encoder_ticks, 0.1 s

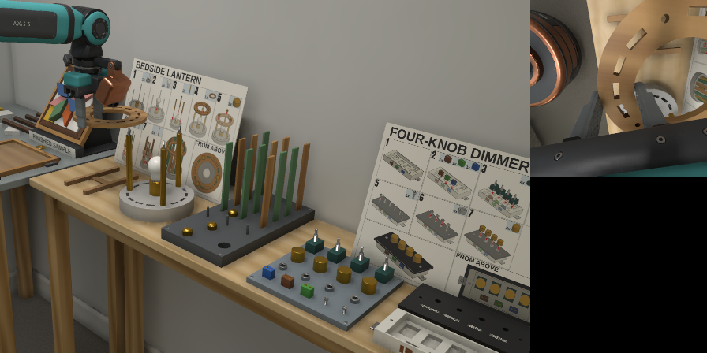R joints 4 -3 100 0 83 88, 624 -38 193, 0 0 -100, 100 -4 0, 41. Camera -409 -1043 619, 83 42 -36, 47 -88 7
2093,2010,3183,2049,2994,3050,41

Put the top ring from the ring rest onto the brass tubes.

2153,2008,3138,2047,3042,2950,31
